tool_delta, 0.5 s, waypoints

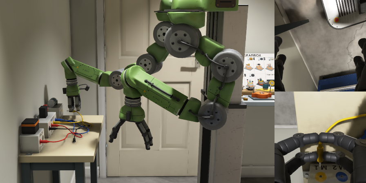R -330 514 1779, 9 100 0, 5 -1 -100, 0, tips 18 -8 130, 18 5 130, -18 11 130, -18 -12 131. L -22 473 1235, -4 100 9, 95 7 -32, 126, tips 18 74 147, 18 -74 147, -18 -74 147, -18 74 147. Base. Camera 550, 0 22 98, 100 -1 0

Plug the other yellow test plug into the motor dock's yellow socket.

R476501496500506500500t500502499i500497499m500497498r500502498 L500500500
